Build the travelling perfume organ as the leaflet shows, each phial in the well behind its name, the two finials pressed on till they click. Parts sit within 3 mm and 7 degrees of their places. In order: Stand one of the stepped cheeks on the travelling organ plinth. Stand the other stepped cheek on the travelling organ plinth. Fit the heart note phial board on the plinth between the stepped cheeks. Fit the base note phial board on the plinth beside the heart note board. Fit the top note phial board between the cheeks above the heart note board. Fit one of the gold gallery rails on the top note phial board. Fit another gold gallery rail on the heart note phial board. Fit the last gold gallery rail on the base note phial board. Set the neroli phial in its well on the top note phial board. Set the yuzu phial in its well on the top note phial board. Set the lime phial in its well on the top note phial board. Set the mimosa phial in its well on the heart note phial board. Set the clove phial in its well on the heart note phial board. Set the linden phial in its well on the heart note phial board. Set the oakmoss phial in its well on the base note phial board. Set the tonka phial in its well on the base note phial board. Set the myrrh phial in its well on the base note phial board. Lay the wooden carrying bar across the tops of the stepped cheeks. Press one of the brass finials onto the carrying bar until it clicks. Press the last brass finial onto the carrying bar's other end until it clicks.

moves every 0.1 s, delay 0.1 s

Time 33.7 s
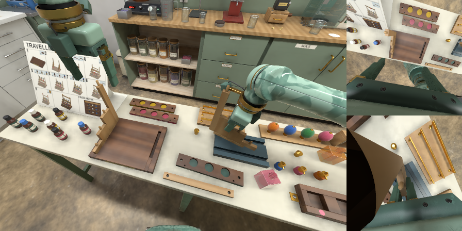C549 R551604325489599507556500583012e616555282 L449554330500600500596500474099e391515290 E500550

R465499491500518500500
R462500490500519501500
R458501489500519501500
R455502488500518500500
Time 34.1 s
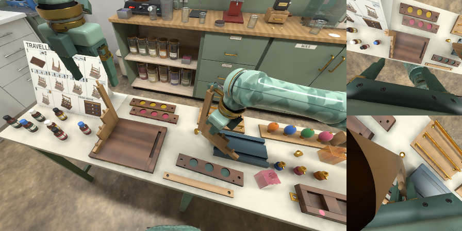C549 R534604322492599511579500562012e607554291 L449554330500600500596500474099e391515290 E500550

R453502489500518500500
R453502489500519501500e455498522
R456501491500519501500e455498518
R460500494500519501500
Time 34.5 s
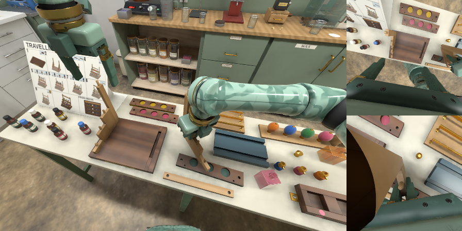C549 R514605317495599513593500538012e589552302 L449554330500600500596500474099e391515290 E500550

R464498496500519501500
R468497498500518501500
R471496500500518501500
R474496501500518500500
